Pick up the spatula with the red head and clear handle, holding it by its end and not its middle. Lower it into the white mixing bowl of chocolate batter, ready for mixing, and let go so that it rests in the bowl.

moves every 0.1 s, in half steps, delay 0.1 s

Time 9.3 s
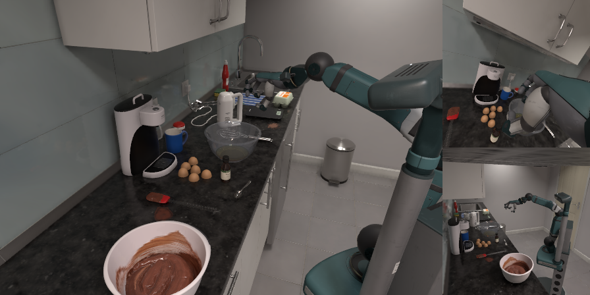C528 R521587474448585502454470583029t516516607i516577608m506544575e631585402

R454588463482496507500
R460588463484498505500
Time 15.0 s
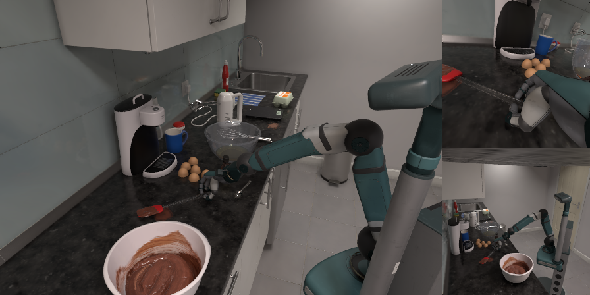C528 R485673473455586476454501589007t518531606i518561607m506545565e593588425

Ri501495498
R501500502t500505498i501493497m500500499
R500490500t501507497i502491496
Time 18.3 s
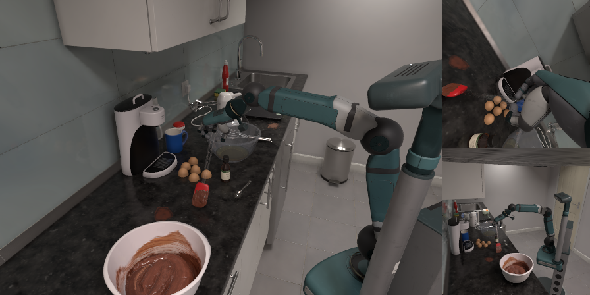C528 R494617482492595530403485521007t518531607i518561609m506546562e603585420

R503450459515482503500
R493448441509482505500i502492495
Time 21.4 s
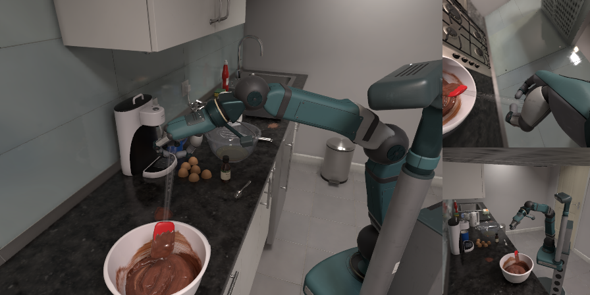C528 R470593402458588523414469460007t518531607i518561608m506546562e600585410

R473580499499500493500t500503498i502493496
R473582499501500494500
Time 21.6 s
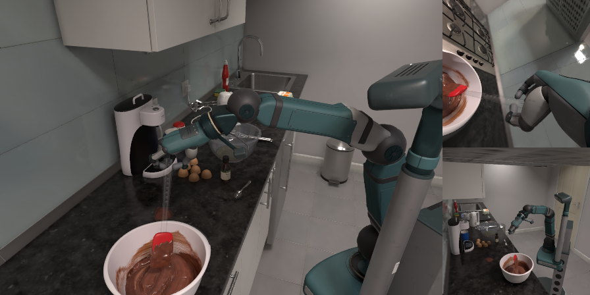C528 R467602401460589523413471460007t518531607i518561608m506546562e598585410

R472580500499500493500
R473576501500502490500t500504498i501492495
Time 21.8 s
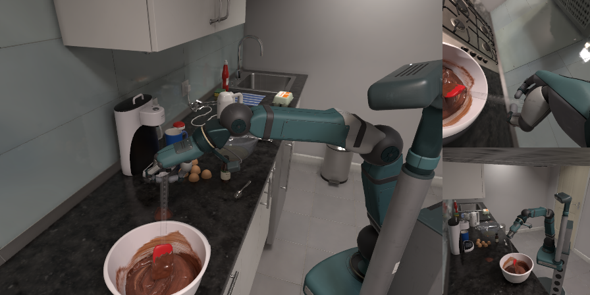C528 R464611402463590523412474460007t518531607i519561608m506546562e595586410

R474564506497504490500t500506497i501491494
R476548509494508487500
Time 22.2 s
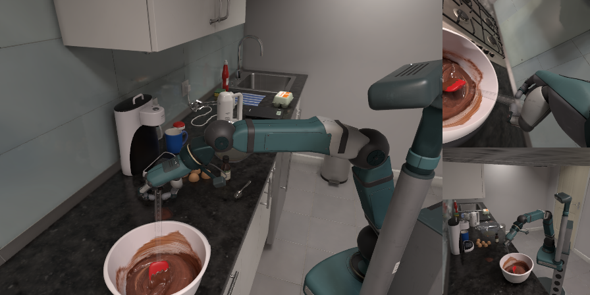C528 R460622403471593522409480465007t518531607i518561608m506546562e589588410

R492522512491510489500
R496520514491512489500
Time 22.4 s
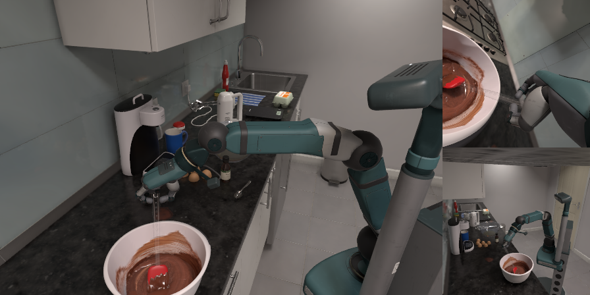C528 R459626404477596519406484470007t518531607i518561608m506546562e585590410

R496516514491512489500
R500516513491512489500
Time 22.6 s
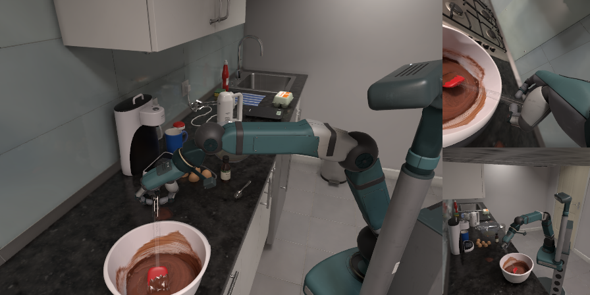C528 R458628406482597517404487475007t518531607i518561608m506546562e582591410

R504514512491512492500
R507514512491512492500
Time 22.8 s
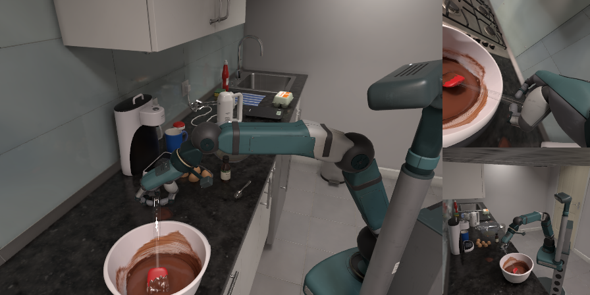C528 R459629407486598514403489480007t518531607i518561608m506546562e582591411

R510514512492512494500
R509514511492512496500
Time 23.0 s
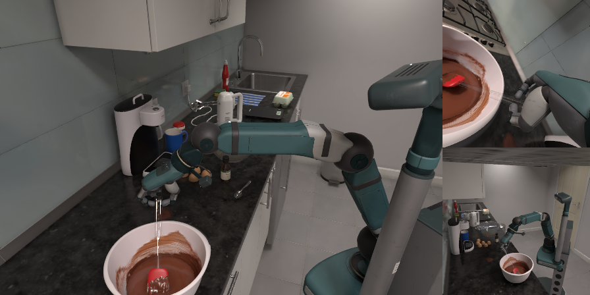C528 R460631408490599511402491484007t518531607i518561608m506546562e582591411

R510512510492512496500
R513510510493510498500
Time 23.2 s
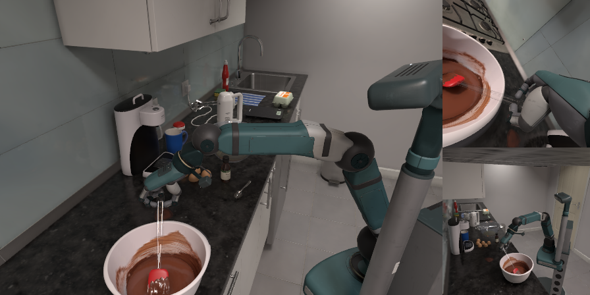C528 R461632409491599508401492489007t518531607i518561608m506546562e582591411

R515510509493510498500
R516508507493510498500
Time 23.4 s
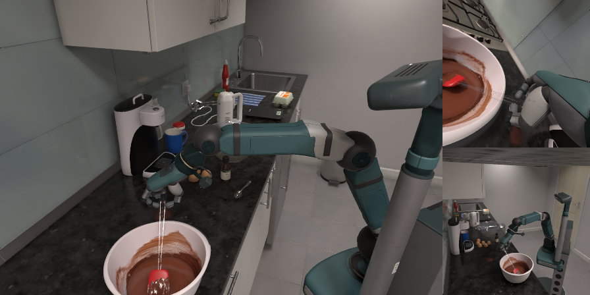C528 R463633409492600506401492493007t518531607i518561608m506546562e584590412

R513510507493510498500
R513510507493510498500
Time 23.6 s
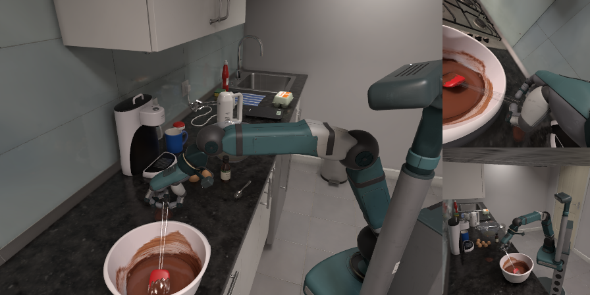C528 R464635410493600503400493497007t518531607i518561608m506546562e585589412

R512508506494508499500
R509506505496506501500
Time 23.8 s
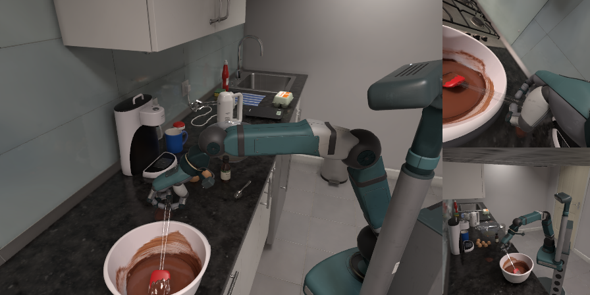C528 R465635410493600502400493500007t518531607i518561608m506546562e586589412

R504504505497504500500
hold
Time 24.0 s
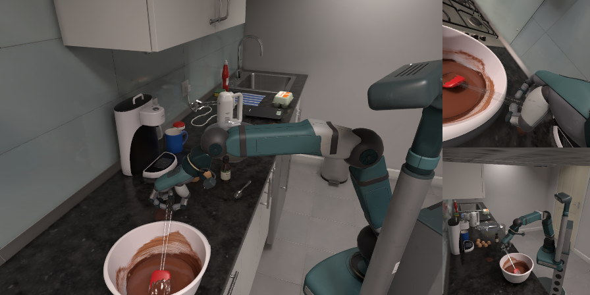C528 R466636411493600500400493502007t518531607i518561608m506546562e587589412

hold
hold
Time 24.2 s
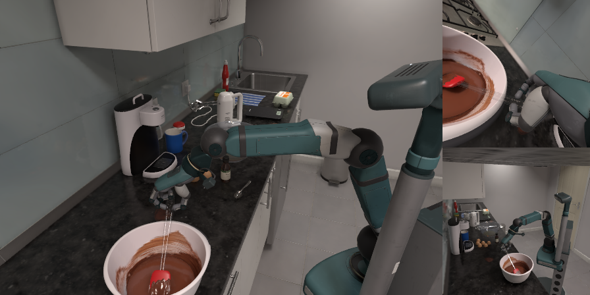C528 R466636411493600500400493502007t518531607i518561608m506546562e587589412

Rt500502499i501495497
Rt500501500i500498499
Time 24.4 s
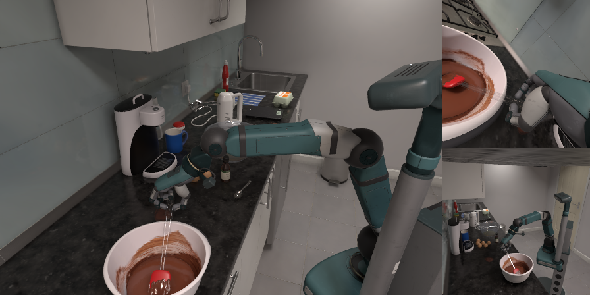C528 R466636411494600500400494502007t518531607i518561608m506546562e587589412

Rt500499500i500501500
Rt500496501i500503500
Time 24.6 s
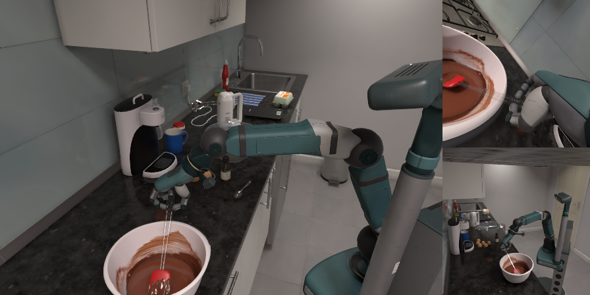C528 R466636411494600500400494502008t518530607i518561608m506546562e587589412

Rt500494501i500505500
Rt499491499i499510499m500499505
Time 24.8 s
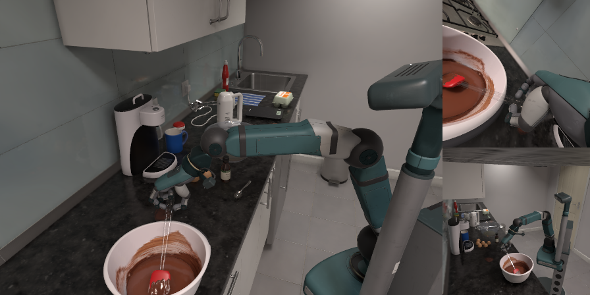C528 R466636411494600500400494502011t518528608i518563608m506546562e587589412

Rt499495499m500499506
Ri499505500m500500506
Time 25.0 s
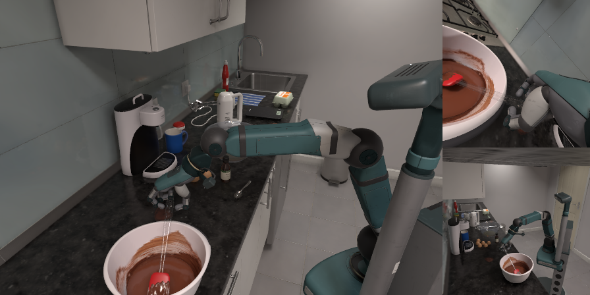C528 R466636411494600500400494502020t517522607i517570607m506544566e587589412

R502498499m500500506
R501488502m500499505
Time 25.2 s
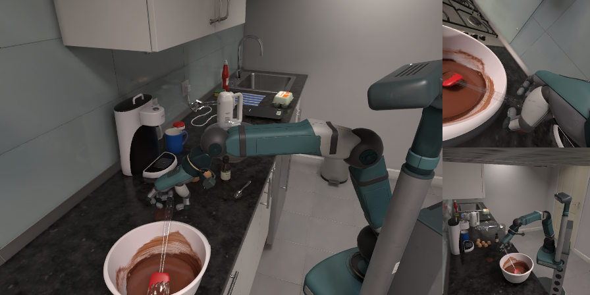C528 R466636411494600500400494502021t517522607i517572608m506545570e587589412

R501476502m500499504
R502460506
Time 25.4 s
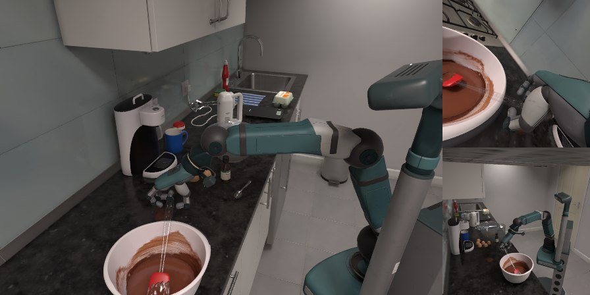C528 R466634411494600500400494502021t517522607i517572608m506544573e587589412

R505446509501502504500
R512436518500504513500
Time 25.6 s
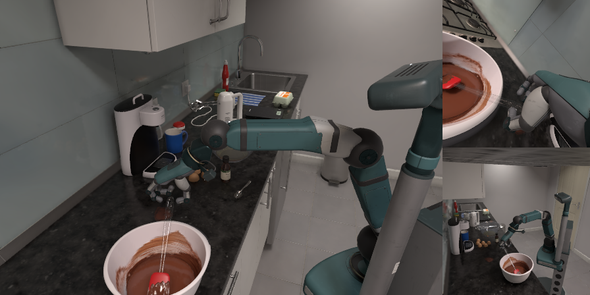C528 R466630412493600500400493503021t517522607i517572608m506544574e587589412

R521430526500506518500
R529430533500506523500
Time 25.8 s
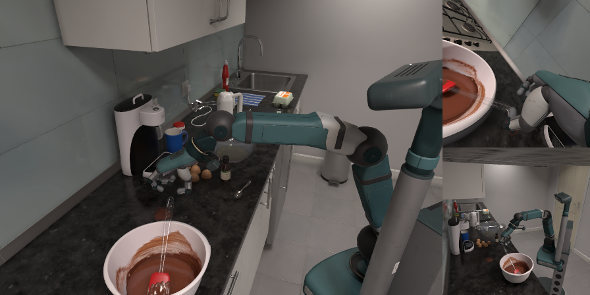C528 R469620415485599500401485505021t517522607i517572608m506544574e592587413

R533436538501506527500
R532444533503506526500
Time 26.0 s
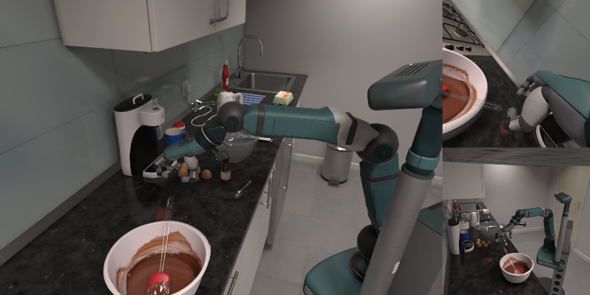C528 R471615418478598501403478507021t517522607i517572608m506544574e596586413

R526454528502506522500
R516468523501504514500
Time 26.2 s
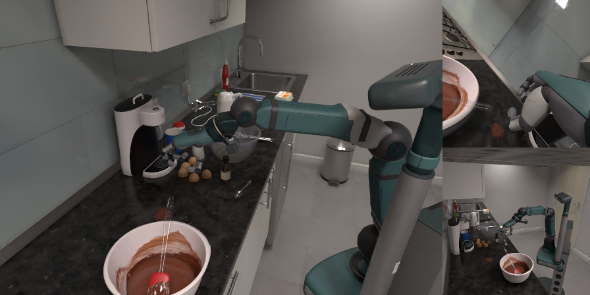C528 R474607422467594503406467509021t517522607i517572608m506544574e606584413

R511480514502502509500
R506490508501502504500
